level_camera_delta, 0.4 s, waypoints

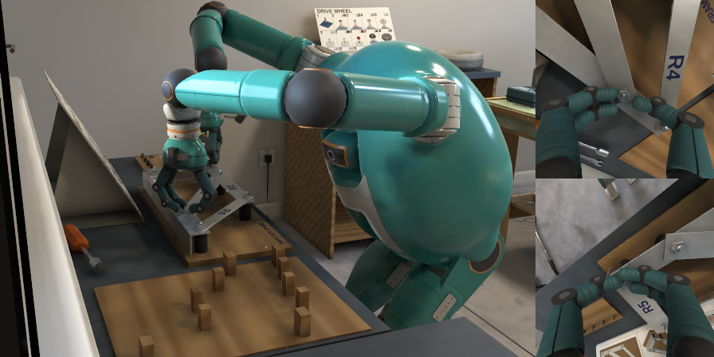R -127 445 1526, -1 100 0, -19 0 -98, 0, tips 0 -11 129, 12 0 127, -12 13 131. L -150 447 1206, 0 100 1, 87 0 -50, 17, tips 0 17 130, 12 -17 131, -12 -16 130. Base. Camera 504, 0 30 95, 100 -1 0

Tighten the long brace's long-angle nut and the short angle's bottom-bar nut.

R498501496499597500499t500509495i500500499m500488493 L500500500t500500500i500500501m500500500 B500500500
